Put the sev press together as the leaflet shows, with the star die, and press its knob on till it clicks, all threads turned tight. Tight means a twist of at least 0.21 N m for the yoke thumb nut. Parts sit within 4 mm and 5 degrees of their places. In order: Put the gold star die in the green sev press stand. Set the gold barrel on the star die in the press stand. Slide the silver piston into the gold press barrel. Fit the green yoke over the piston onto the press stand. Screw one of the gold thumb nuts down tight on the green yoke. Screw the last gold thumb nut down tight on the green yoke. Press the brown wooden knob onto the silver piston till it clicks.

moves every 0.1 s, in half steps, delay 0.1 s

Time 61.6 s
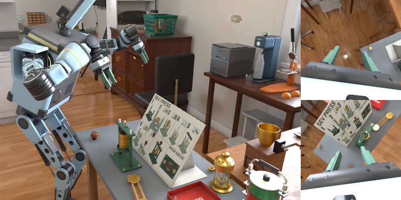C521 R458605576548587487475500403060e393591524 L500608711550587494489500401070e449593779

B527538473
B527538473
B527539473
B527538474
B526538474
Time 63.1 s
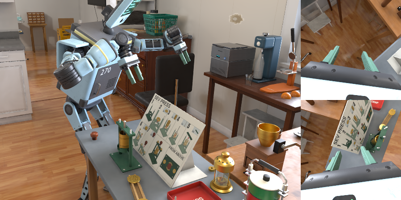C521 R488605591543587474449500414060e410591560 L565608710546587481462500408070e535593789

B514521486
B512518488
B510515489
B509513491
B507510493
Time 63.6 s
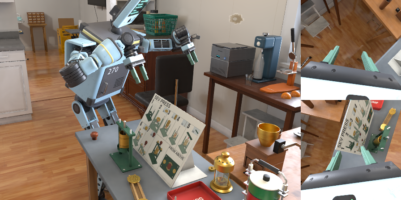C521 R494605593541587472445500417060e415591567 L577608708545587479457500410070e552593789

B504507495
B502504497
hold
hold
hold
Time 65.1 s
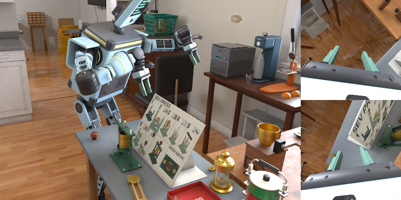C521 R500631614531594483461496408054e429602572 L579608707545587478456500410070e557593788

R516592572506474521500
R516590572507474523500
R516590572507474523500
R516590572508476519500
R516590572507476517500
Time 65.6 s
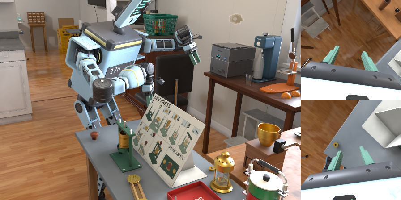C521 R505657635513599494485496401054e445614581 L579608707545587478456500410070e557593788

R514586567505480515500
R514580560504484513500
R511566549503488510500
R509550537502492506500
R505534524
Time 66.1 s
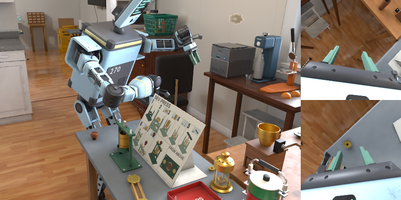C521 R509678651500600500501500400054e456626593 L579608707545587478456500410070e557593788

R505522515
R502510508
hold
hold
hold
hold
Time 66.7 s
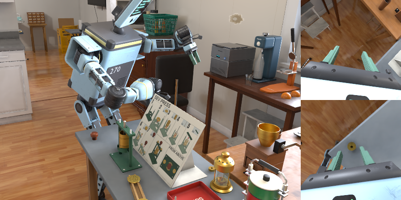C521 R509682654500600500502500400054e458629597 L579608707545587478456500410070e557593788

R503510497
R506522494
R505530496
R504530499
R500524500
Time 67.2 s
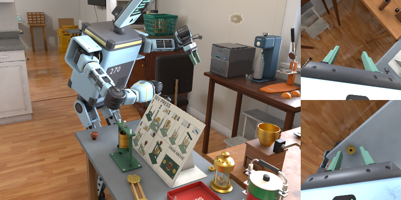C521 R511687653500600500502500400054e458630597 L579608707545587478456500410070e557593788

R500516500
hold
R500502500
hold
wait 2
R500500500500500500460
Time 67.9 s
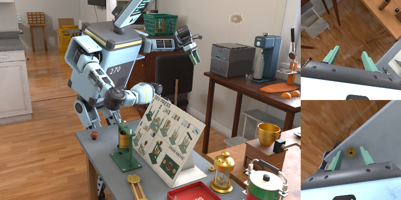C521 R511690653500600500502500400054e457632598 L579608707545587478456500410070e557593788

R500502500500500500460
R500502500500500500460
R500502500500500500465
R500500500
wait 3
R500488500
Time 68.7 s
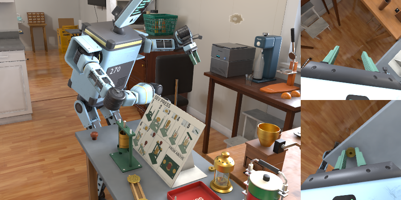C521 R511690653500600500502500400027e457632598 L579608707545587478456500410070e557593788

R500472500
R496450501
R490432501500498500500
R481412493500492500500e505456475
R474398483501488502500
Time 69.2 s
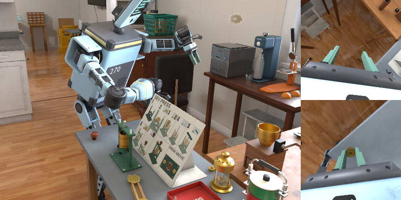C521 R509680653500600500503500400027e458628596 L579608707545587478456500410070e557593788

R469396468501484502500
R466402452501480502500e478422448
R465412435501476502500e461416441
R466418423500474500500
R465430414500472500500
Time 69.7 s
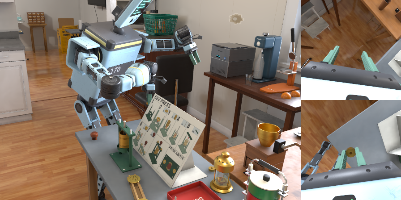C521 R501653643500600500519500402027e453610583 L579608707545587478456500410070e557593788

R465440408499472503500
R467448401499470503500
R468454397500468500500
R469460392500468500500
R469466392498468501500
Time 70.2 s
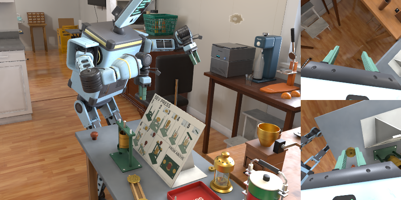C521 R492637617500600500546500411027e431599572 L579608707545587478456500410070e557593788

R473474391499468503500
R474478389501468502500
R475482386500468500500
R475488386498468501500
R477492386498470501500
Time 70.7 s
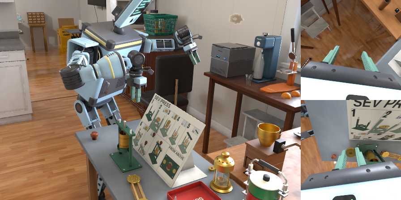C521 R484630587500600501570501429027e412595568 L579608707545587478456500410070e557593788

R479496385500472500500e466488500
R484500386500472500500
R485504385498474501500
R490510392498478501500
R495516401498482501500
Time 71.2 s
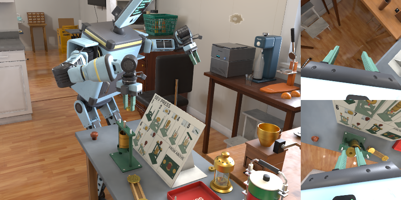C521 R478629555500600501586501450027e405593568 L579608707545587478456500410070e557593788

R501520416498484501500
R507522429498488501500
R513522446
R514522464497496499500
R512518479
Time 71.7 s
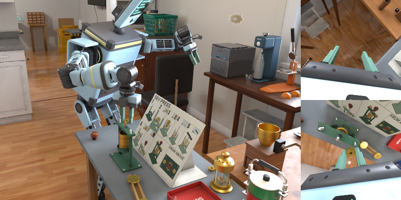C521 R478634533500600501592501460027e412594568 L579608707545587478456500410070e557593788

R509510489500500500500
R505504496
hold
R500500500
hold
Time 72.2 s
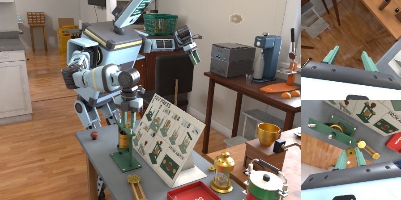C521 R480637530500600500592500461027e415594569 L579608707545587478456500410070e557593788

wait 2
R504500507
R507502515499500498500
R507508517
R507512515
R505512511
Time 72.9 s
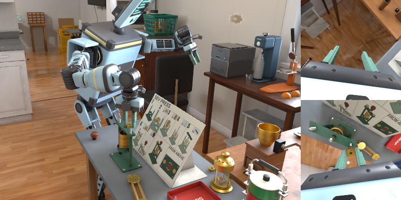C521 R482637532501600500592499461027e414595568 L579608707545587478456500410070e557593788

R503510503
R500506500
hold
hold
hold
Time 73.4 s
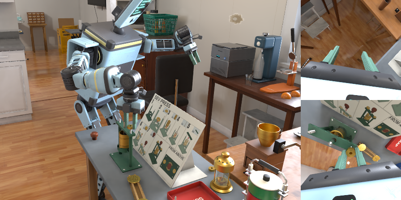C521 R482640533501600500592499461027e414596569 L579608707545587478456500410070e557593788

hold
R500502500
R500506500502500499500
R500508500
R500510500
R501512502
R500512500
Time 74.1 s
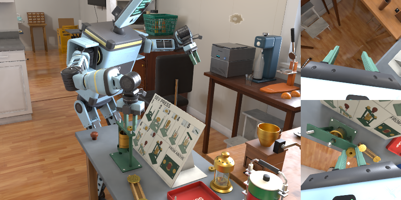C521 R482642533501600501592499461027e414597569 L579608707545587478456500410070e557593788

R500510500
R500510500
hold
R498504501
hold
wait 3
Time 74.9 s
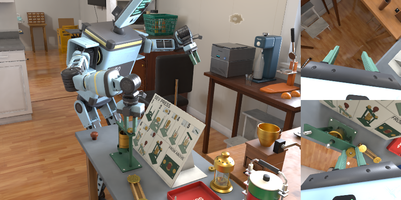C521 R482644533501600501592499461027e414597569 L579608707545587478456500410070e557593788

R500500500
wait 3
R498502501500544500500
R498504501500590500500
R498504501500606500500
R498504501500606500500
R498504501500606500500
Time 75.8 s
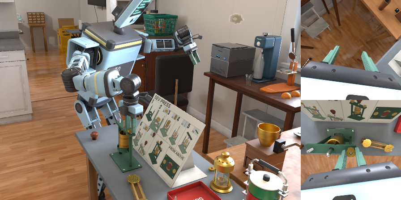C521 R482644533501600501560500420027e414598569 L579608707545587478456500410070e557593788

R498504501500608500500
R498504501500608500500
R498504501500608500500
R498504501500608500500
R498504501500608500500
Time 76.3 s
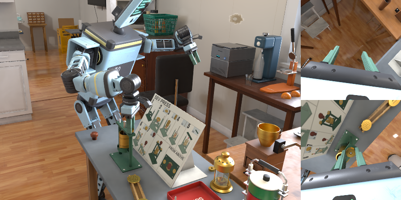C521 R482644533501600501464501407027e414599569 L579608707545587478456500410070e557593788

R498504501500608500500e499496498
R498504501500608500500
R498504501500608500500
R498504501502608499500
R498504501502608499500
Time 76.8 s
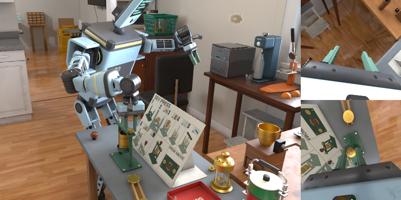C521 R482644533501600500402501481027e414600569 L579608707545587478456500410070e557593788

R498504501502608499500
R498504501502606499500
R498504501502608499500
R498504501500608500500
R498504501500608500500
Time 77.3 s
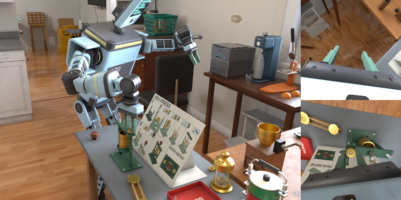C521 R482644533502600500432501573027e414601569 L579608707545587478456500410070e557593788

R498504501502608499500
R498504501502600499500
R498504501500562500500
R498504501501522502500
hold
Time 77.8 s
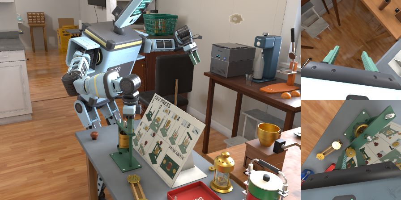C521 R482644533502600500512500599027e415603569 L579608707545587478456500410070e557593788

hold
R500500500500500500500
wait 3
R500502500500494500511
R498504501500482500500
R498504501501446502500
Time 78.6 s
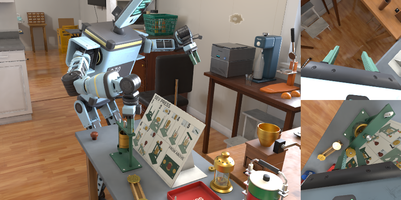C521 R482644533502600500512499599035e415603569 L579608707545587478456500410070e557593788

R500502500501410502500
R502500499500392500500
R500500500500390500500
R500500500500390500500
R500500500500388500500
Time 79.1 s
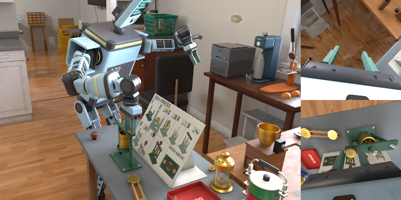C521 R482645533501600501438500578038e415602569 L579608707545587478456500410070e557593788

R500500500500388500500
R500500500500390500500
R500500500500390500500
R500500500500390500500
R500500500500390500500
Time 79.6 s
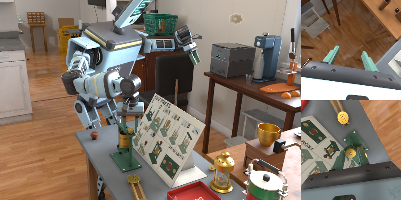C521 R482645533501600501401501485038e415601569 L579608707545587478456500410070e557593788

R500500500500390500500
R500500500500390500500
R500500500500390500500
R500500500500390500500
R500500500500388500500
